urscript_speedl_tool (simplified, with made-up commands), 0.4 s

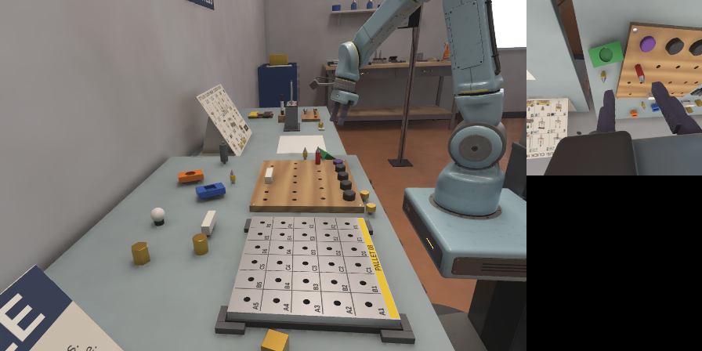R 216 231 1014, -28 96 -7, 20 -2 -98, 48. Base. Camera 359, -2 38 92, 100 5 0

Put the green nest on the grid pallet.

speedl(in_tool([0.041, -0.019, -0.006, -0.11, -0.26, 1.46]), a=5)
rq_move(85)
set_base([0.000, 0.000, 0.000])
